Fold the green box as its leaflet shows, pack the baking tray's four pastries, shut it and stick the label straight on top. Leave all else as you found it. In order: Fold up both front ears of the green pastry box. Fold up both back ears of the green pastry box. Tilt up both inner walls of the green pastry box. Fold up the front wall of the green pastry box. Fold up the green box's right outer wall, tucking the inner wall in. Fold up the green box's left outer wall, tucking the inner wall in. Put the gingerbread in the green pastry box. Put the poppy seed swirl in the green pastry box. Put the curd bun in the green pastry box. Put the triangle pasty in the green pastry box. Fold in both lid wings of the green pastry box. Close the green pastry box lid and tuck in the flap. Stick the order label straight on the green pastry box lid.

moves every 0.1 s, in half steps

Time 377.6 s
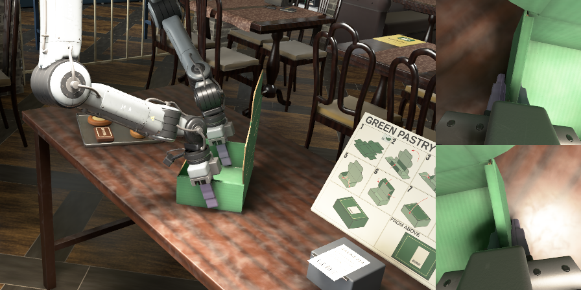C525 R514689555536593494483500402013e428597511 L524689617536593494483500402013e465593688

hold
hold
L499502502
R501494498 L499500502500500500504
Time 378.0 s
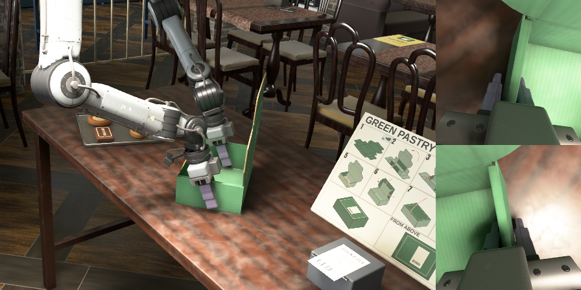C525 R514689556536593494483500402024e428597511 L525689617537593494483500401024e465593688

R503476499 L500488500
R503456499500498500500 L500474500
R503432499 L502458501
R498418504500496500510 L502444501
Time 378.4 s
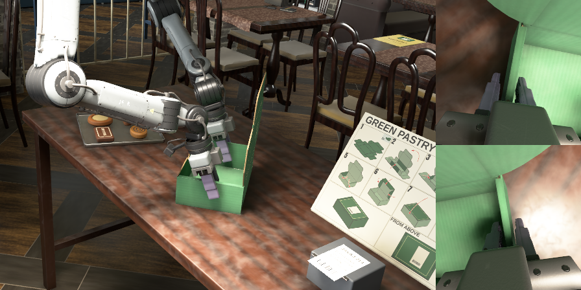C525 R514679556537593494484500401024e426596508 L525684617537593494483500401028e465592691

R479428521497482503500 L503436499
R456450539493466510518 L503436503500498500500
R444476551493456515500 L501446518501498498500
R438496558493452515527 L500460533499498497500
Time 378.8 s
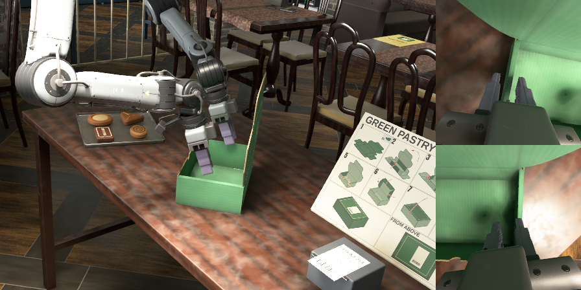C525 R506667563531595499507496400024e422595506 L525670618537593494484500401028e462591696

R436502559493450515500 L499478550499496497500e488480545
R437502555492450516532 L498492563500496496500
R439502556492450516500 L499498570500498496500
R437502555492448516512 L498498572500498496500
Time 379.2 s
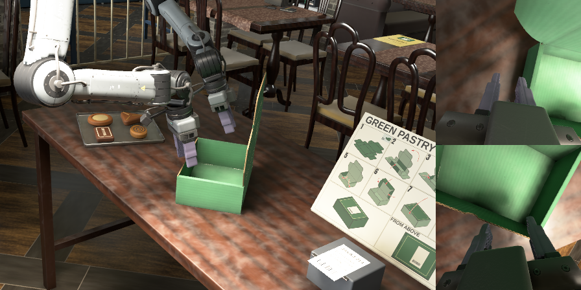C525 R492668576520598503545494411059e421596510 L525667632540592495486500401028e459586707

R436502552492448516500 L498498567500496496500
R438506553493450515500 L498498567500496496500
R437516555493452515500 L499498565
R439526551493454515500 L499498559499498497500
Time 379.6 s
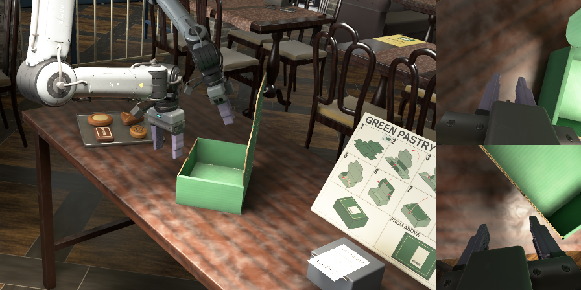C525 R478669588507600503576497435068e420599517 L524666647543590495489500401028e455579717

R450528541494464513500 L500498544499496497500
R464522530496476509500 L498498528499498497500e500480520
R483512514498488504500 L500498513
hold
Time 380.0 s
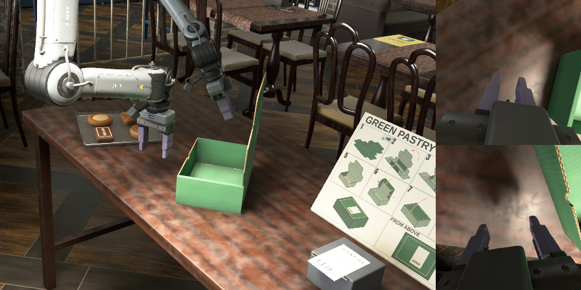C525 R470674595500600500588500452068e422600522 L524666654545589495490500400028e454574722

R499500497500500500500
L498502499
R500500500
hold
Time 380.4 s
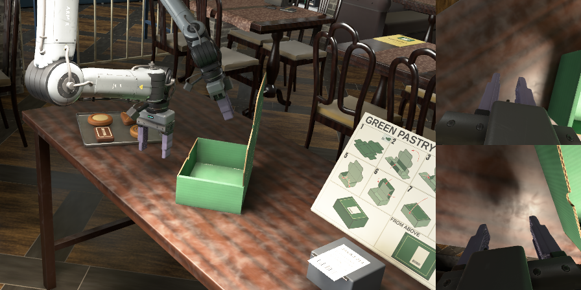C525 R470674595500600500588500453068e422600522 L524666654544589495490500401028e454574722

L498500499
hold
L497502501
hold
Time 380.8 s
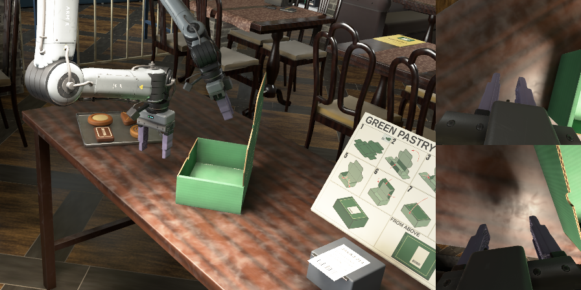C525 R470674594500600500588500452068e422600522 L524666654544589495490500401028e454574722

L500500500
hold
B499501503
B498503511
B495505521
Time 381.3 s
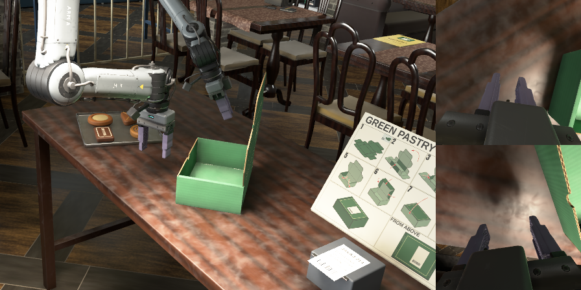C525 R470674595500600500589500454068e423600523 L523666656545589496491500400028e452574723

B492507531
B490510541
B488512550
B486514558
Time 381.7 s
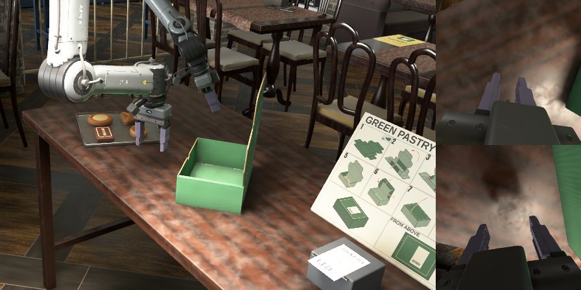C525 R466674606500600500594500465068e428600528 L511666672545589501504500400028e433574730

B485515564
B483516569
B482517573
B482517576
